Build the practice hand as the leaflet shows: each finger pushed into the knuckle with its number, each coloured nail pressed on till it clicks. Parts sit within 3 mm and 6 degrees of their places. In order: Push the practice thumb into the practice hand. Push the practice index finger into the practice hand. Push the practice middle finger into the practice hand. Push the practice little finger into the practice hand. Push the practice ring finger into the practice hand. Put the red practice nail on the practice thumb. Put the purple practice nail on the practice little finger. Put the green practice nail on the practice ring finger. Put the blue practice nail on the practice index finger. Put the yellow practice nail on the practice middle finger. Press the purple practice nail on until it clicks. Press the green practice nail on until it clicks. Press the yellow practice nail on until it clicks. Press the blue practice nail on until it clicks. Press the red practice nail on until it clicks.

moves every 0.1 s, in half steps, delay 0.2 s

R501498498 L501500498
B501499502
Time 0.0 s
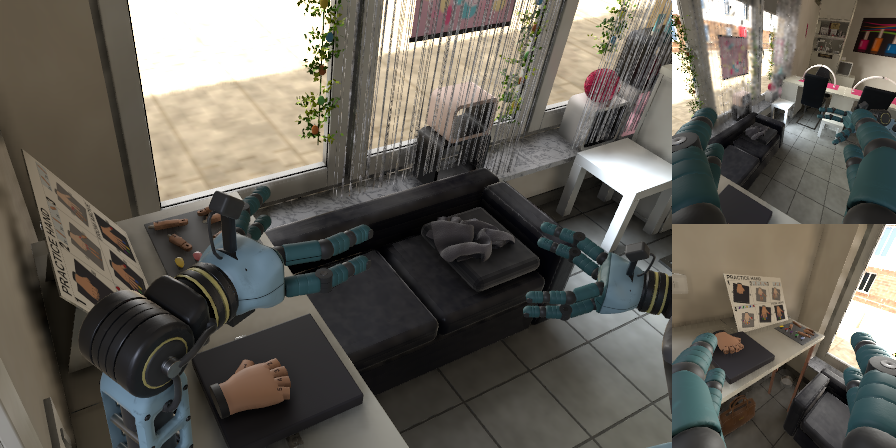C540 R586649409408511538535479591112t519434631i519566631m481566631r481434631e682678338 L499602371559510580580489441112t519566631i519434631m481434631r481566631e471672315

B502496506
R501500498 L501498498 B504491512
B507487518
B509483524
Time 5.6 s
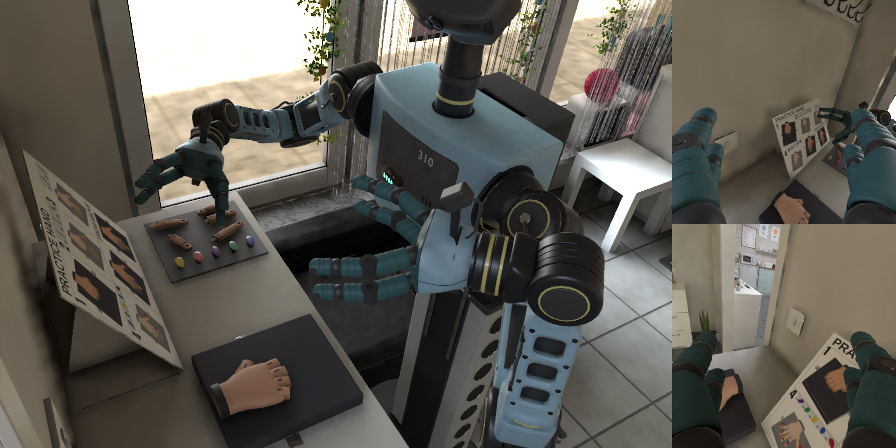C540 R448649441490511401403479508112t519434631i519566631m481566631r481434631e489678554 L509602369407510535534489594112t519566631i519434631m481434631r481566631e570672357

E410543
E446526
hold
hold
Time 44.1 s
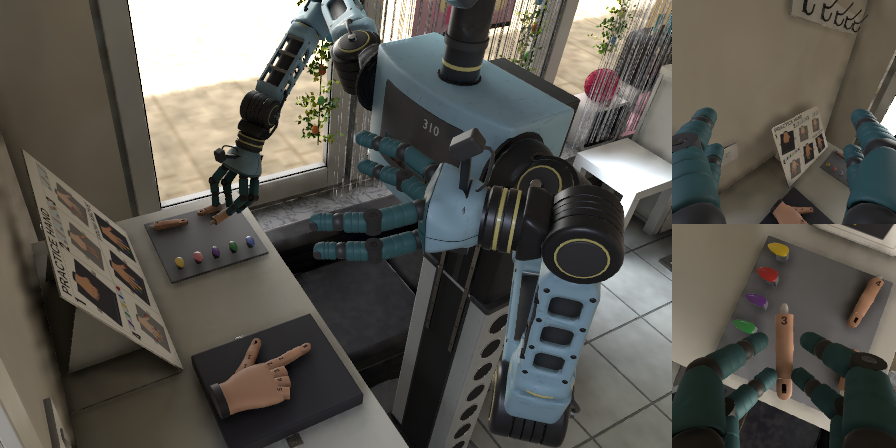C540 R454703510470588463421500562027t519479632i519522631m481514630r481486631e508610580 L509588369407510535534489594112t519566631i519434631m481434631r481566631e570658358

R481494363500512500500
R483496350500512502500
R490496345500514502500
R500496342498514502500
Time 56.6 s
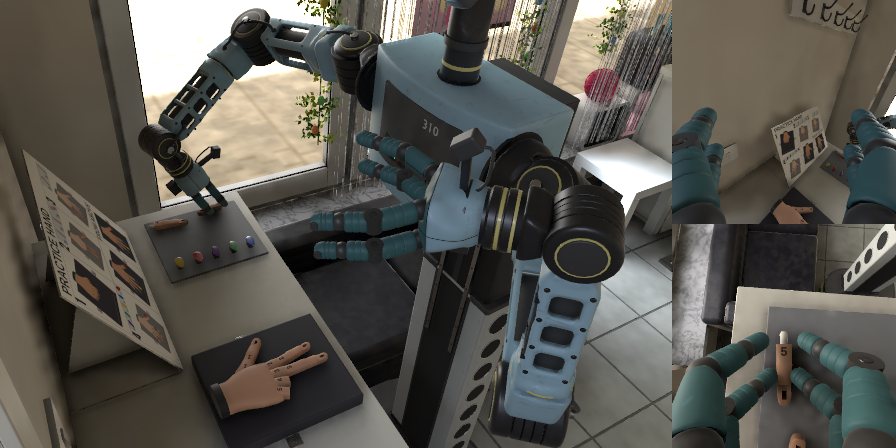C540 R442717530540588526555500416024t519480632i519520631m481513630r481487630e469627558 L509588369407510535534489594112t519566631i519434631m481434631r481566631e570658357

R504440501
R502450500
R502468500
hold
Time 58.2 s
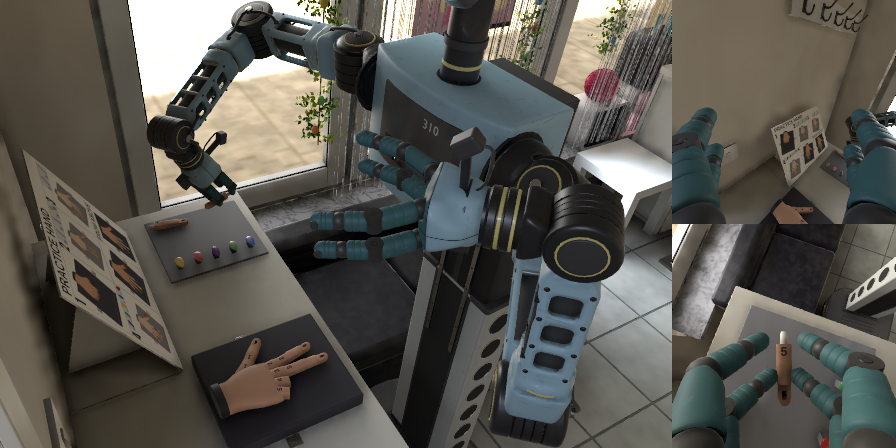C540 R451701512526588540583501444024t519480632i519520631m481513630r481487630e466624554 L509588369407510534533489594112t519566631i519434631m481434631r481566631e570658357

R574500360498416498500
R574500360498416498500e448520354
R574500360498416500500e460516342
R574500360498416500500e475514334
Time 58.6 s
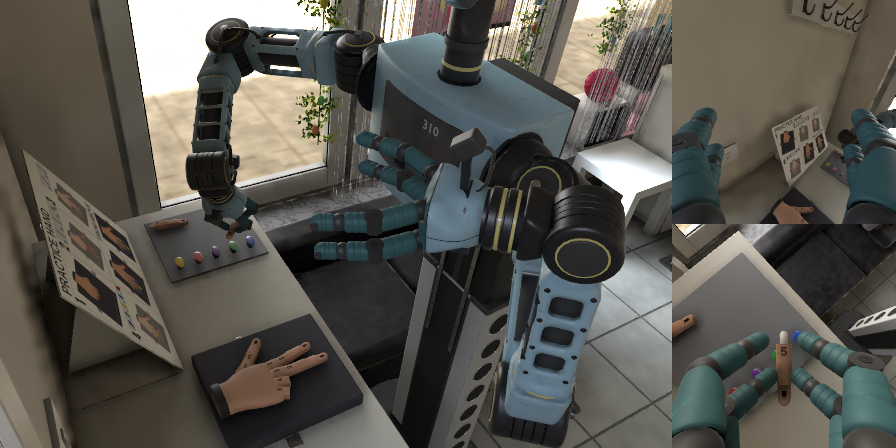C540 R462701488505587548599500490024t519480632i519520631m481513630r481487630e455627534 L509588369407510534533489594112t519566631i519434631m481434631r481566631e570658357

R572498359498418500500e492510331
R572498359498418498500e509492325
R570500361498420498500e524486334
R570500363498420500500
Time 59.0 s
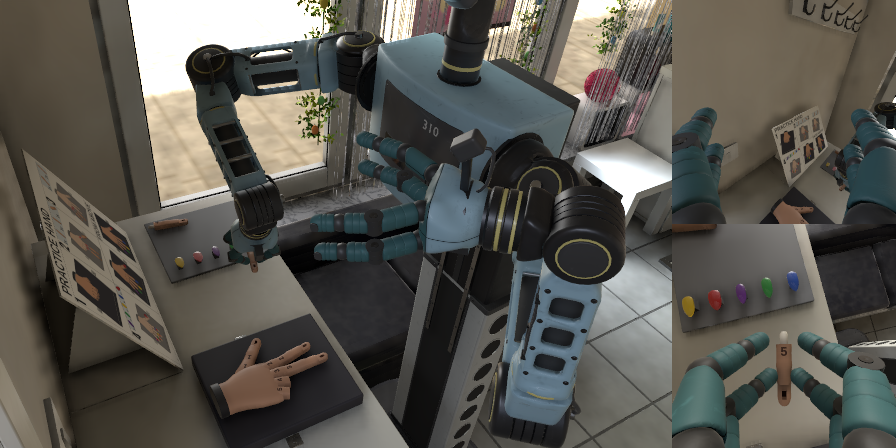C540 R474701464482587545593500538024t519480632i519520631m481513630r481487630e452629505 L509588369407510534533489594112t519566631i519434631m481434631r481566631e570658357

R570500363498420500500
R570498363496420499500
R570498363496420497500
R570500363496420499500
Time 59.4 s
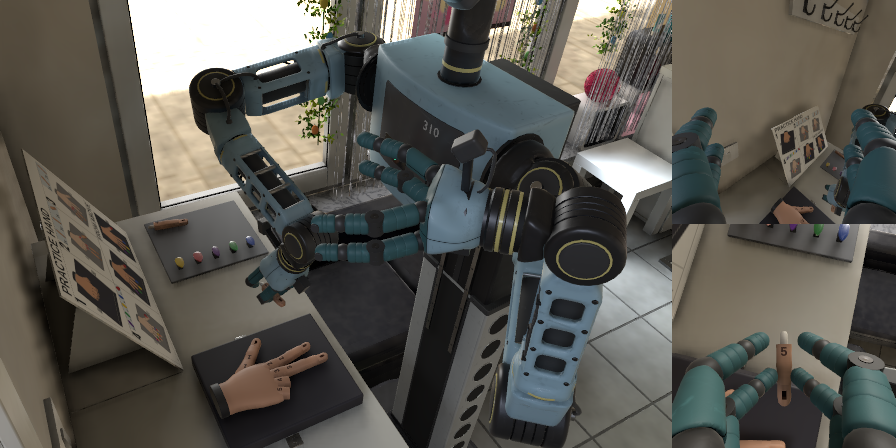C540 R485701441464587533566499575024t519480632i519520631m481513630r481487630e460628480 L509588368407510534533489594112t519566631i519434631m481434631r481566631e570658357

R569500365498420500500
R569500367498422500500
R566500373498426500500e575506433
R555512391496436499500e562516453
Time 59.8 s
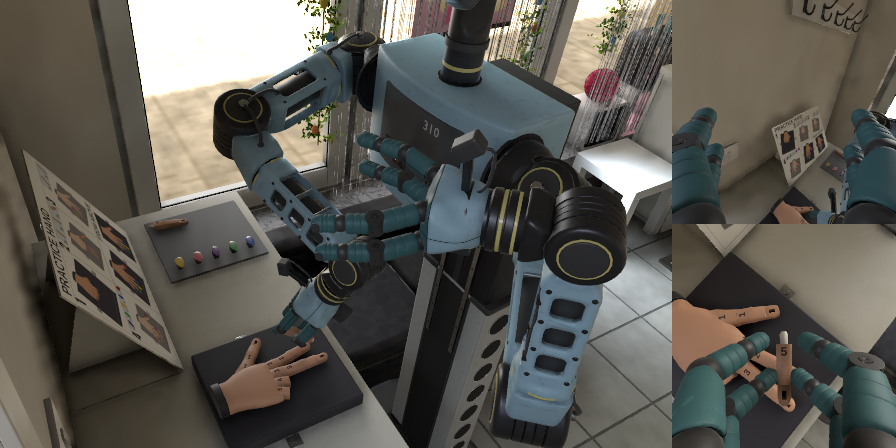C540 R496701417453587514526498597024t519480632i519520631m481513630r481487630e473627463 L509588368407510534533489594112t519566631i519434631m481434631r481566631e570658357

R540526413496450497500e550518467
R518542446496468499500e533524483
R504554474e519536497
R495550493e507544507
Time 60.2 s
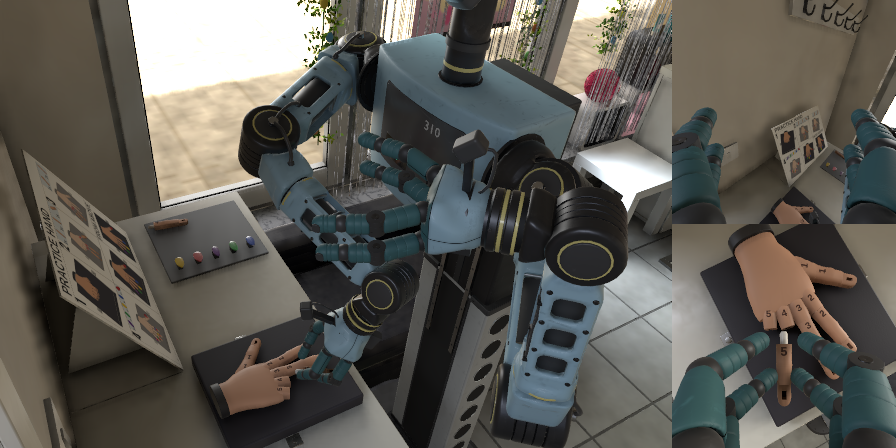C540 R504705401452588499495499600024t519480632i519520631m481513630r481487630e483630456 L509588368407510535534489594112t519566631i519434631m481434631r481566631e570658357

R494540501e503538509
R493524503
hold
hold
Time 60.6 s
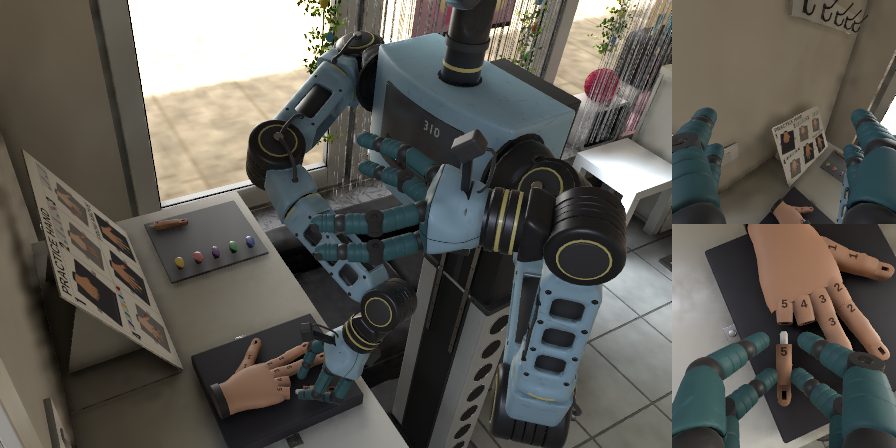C540 R503712399452588497492499600024t519480632i519520631m481513630r481487630e484636456 L509588369407510535534489594112t519566631i519434631m481434631r481566631e570658357

hold
hold
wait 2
R499500504
R499500506
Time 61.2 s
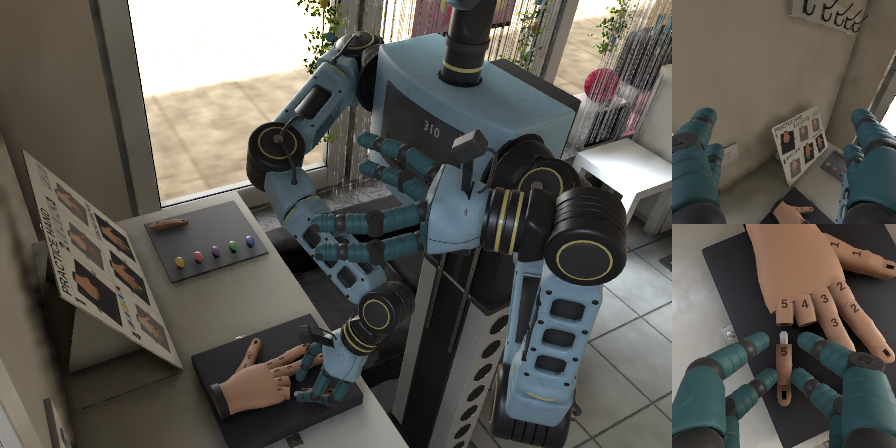C540 R503713399452588496492500600024t519480632i519520631m481513630r481487630e484636457 L509588368407509535534489594112t519566631i519434631m481434631r481566631e570658357

hold
hold
hold
hold
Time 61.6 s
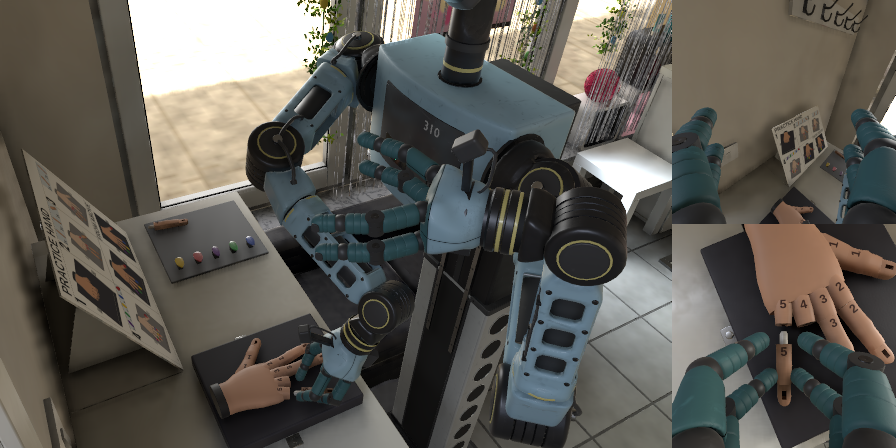C540 R503713400452588496492500600024t519480632i519520631m481513630r481487630e484636457 L509588368407509535534489594112t519566631i519434631m481434631r481566631e570658357

R494498501500498500500
R488498500
R484498502
R482498501
R480498501
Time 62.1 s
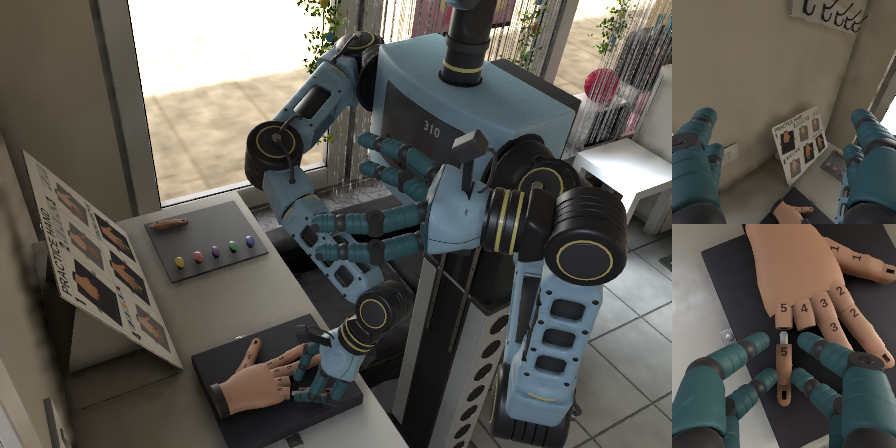C540 R501713400452588496491500600024t519480632i519520631m481513630r481487630e483636457 L509588368407509535534489594112t519566631i519434631m481434631r481566631e570658357

R480500501
R486500502
R491500503
hold
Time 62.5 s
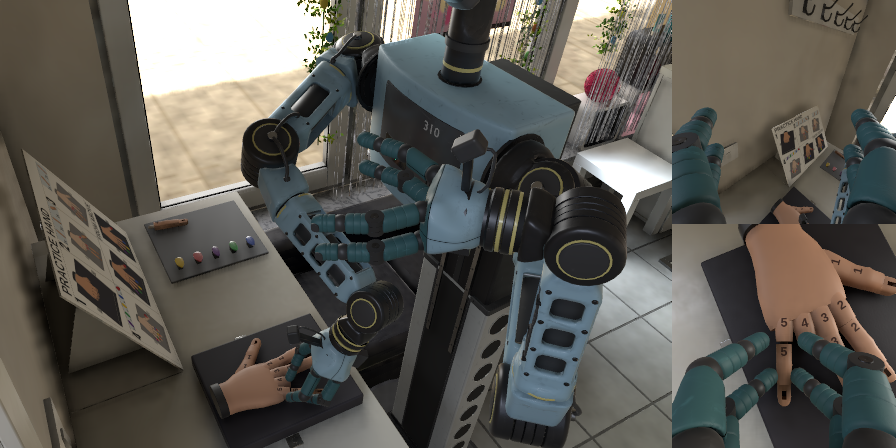C540 R498713399452588496491500600024t519480632i519520631m481513630r481487630e482635458 L509588368407509535534489594112t519566631i519434631m481434631r481566631e570658357

hold
hold
Rm500504500r500496500
Rm500505500r500495500
Rm500504499
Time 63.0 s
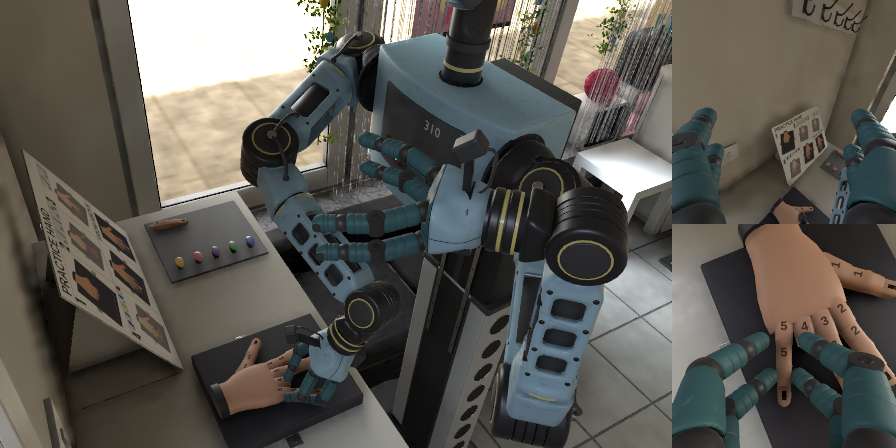C540 R498713399452588496491500600024t519480632i519520631m481513630r481487630e481635458 L510588368407509535534489594112t519566631i519434631m481434631r481566631e570658357

Rm500503500
Rm500500501r500500501
Rm500499501r500501500
hold
